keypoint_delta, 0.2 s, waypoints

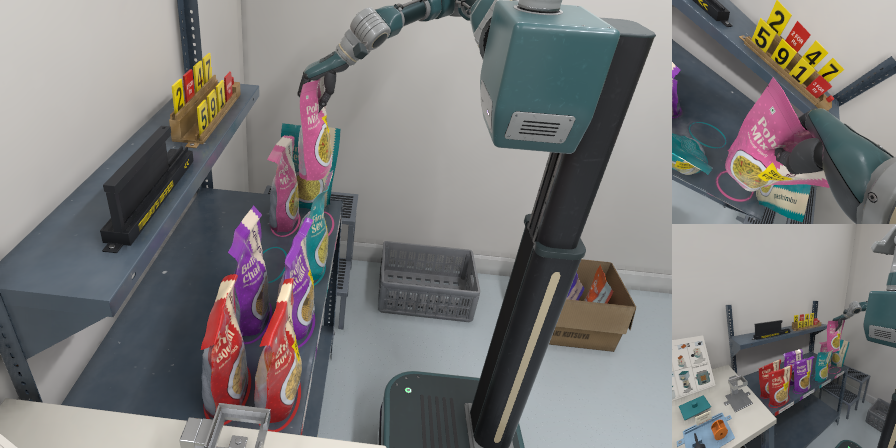R -21 476 1241, -5 100 -1, -100 -5 5, 3, tips 18 45 122, 22 64 128, 4 62 126, -12 66 121, -30 93 108. Base. Camera 850, 3 55 84, 100 -5 0

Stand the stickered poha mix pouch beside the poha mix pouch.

R522519535497500501506501501t501513494i499490497m500497499r500500501l500501500 B500500500
